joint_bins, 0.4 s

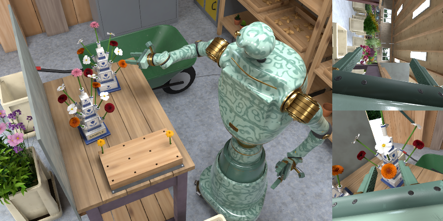R joints -31 45 39 135 17 -94 93, 321 -620 1134, 48 -85 -22, -87 -49 2, 50. L joints -38 10 -23 56 -7 113 -147, 80 264 783, 97 15 17, -15 -13 98, 110. Torso joints 396. Base. Camera 1033 645 2330, -39 -53 -75, -78 62 -3

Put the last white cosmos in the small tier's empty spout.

done
